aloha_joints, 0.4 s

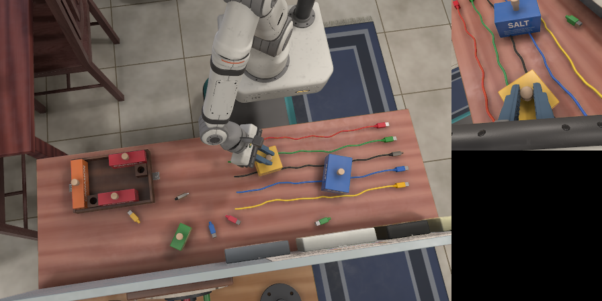R joints 35 16 139 58 54 30, 398 -66 69, 28 66 -70, 92 -39 0, 18. Torso joints 483. Camera 615 -221 1099, -24 3 -97, 14 99 0
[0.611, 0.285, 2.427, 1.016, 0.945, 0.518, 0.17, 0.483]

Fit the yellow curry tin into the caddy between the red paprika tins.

[0.614, 0.267, 2.425, 1.008, 0.958, 0.530, 0.00, 0.483]
